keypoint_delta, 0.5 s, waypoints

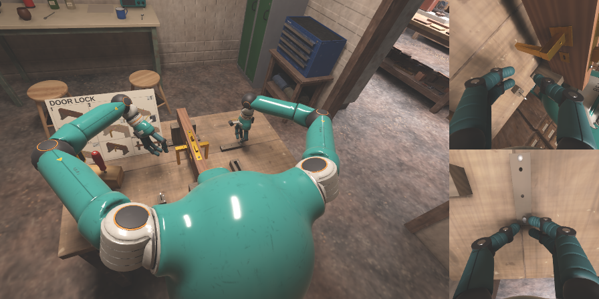R 174 793 783, 0 100 0, -34 0 94, 13, tips 0 -16 146, 12 15 147, -12 15 147. L -187 709 591, 57 79 -22, 74 -61 -29, 30, tips 0 24 145, 12 -23 147, -12 -23 147. Base. Camera 856, 8 75 66, 99 -11 0

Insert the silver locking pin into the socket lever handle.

R500522499501500496497500505t500500499i500499500m500500500 L500500500503497499497503501t500501500i500500500m500499500 B500500500
